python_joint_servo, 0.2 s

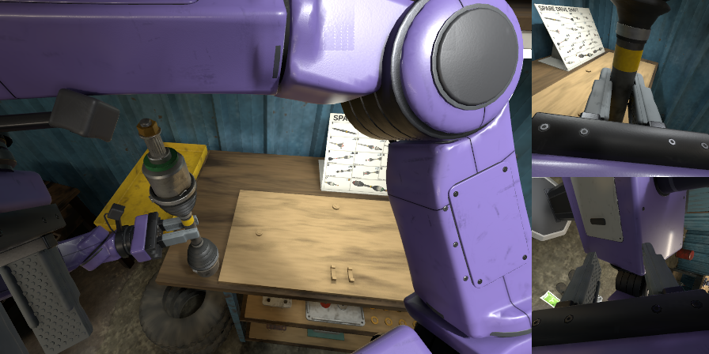R joints 144 -2 80 78 134 137 118, 205 89 527, -68 -10 -73, -73 -3 68, 52. L joints 100 37 48 94 54 -67 62, 475 3 244, -16 -99 1, -99 16 -2, 24. Torso joints 837. Base. Head -23 45. Camera 127 -31 715, 65 -28 -71, -40 -92 0
right.servo_j([2.507, -0.028, 1.394, 1.363, 2.342, 2.385, 2.053])
right.gripper.move(0.052)
left.servo_j([1.753, 0.644, 0.835, 1.642, 0.950, -1.175, 1.090])
left.gripper.move(0.024)
torso.move(0.837)
base.move(0.000, 0.000, 0.000)
head.move(-0.409, 0.785)

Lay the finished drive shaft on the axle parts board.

right.servo_j([2.429, 0.117, 1.406, 1.457, 2.103, 2.577, 1.798])
left.servo_j([1.759, 0.651, 0.834, 1.653, 0.950, -1.174, 1.087])
left.gripper.move(0.015)
head.move(-0.407, 0.785)
